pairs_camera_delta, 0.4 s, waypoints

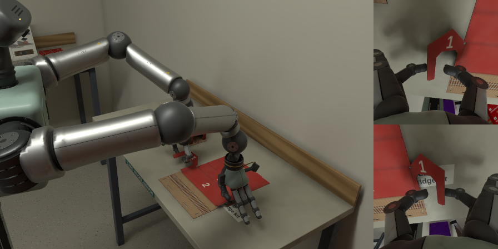R 151 261 1170, 3 90 43, 52 35 -78, 29, tips 0 -24 129, 23 101 130, 0 22 131, -23 100 131. L -24 132 1415, -4 85 53, 53 47 -71, 29, tips 0 24 129, 23 -101 131, 0 -23 131, -23 -103 129. Base. Camera 1711, 1 -87 -48

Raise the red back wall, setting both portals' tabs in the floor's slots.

R: position x=-15 y=-32 z=+5 grip=-1 thumb thumb_x=+0 thumb_y=+0 thumb_z=+0 index index_x=+0 index_y=+2 index_z=-2 middle middle_x=+0 middle_y=+0 middle_z=+0 ring ring_x=+0 ring_y=+3 ring_z=-2 | L: position x=+10 y=-12 z=-30 rotation rx=+0.1 ry=+0.0 rz=+0.0 grip=-1 thumb thumb_x=+0 thumb_y=-1 thumb_z=+0 index index_x=+0 index_y=-2 index_z=-2 middle middle_x=+0 middle_y=+0 middle_z=+0 ring ring_x=+0 ring_y=+0 ring_z=+0 | base forward=+0 left=-1 turn_left=+0.0
